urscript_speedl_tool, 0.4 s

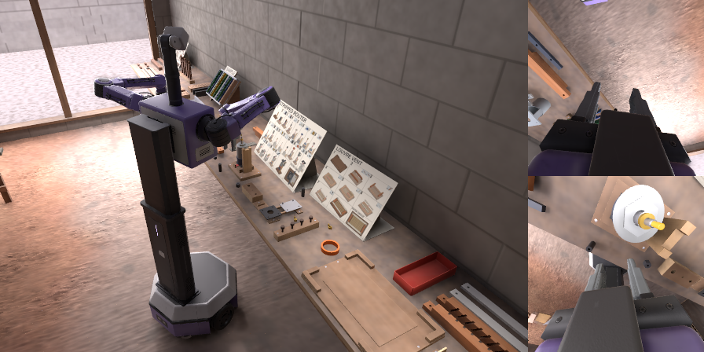R -200 957 1857, 0 100 1, 92 0 -39, 40. L -612 879 2141, 0 100 1, -97 0 24, 52. Base. Camera 1131, 0 52 85, 100 1 0

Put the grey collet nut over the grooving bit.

speedl(in_tool([-0.144, 0.119, 0.125, 0.00, 0.01, -0.55]), a=5) # right
rq_move(148) # right
speedl(in_tool([0.000, 0.000, 0.000, 0.00, 0.00, 0.00]), a=5) # left
rq_move(114) # left
set_base([0.000, 0.000, 0.000])
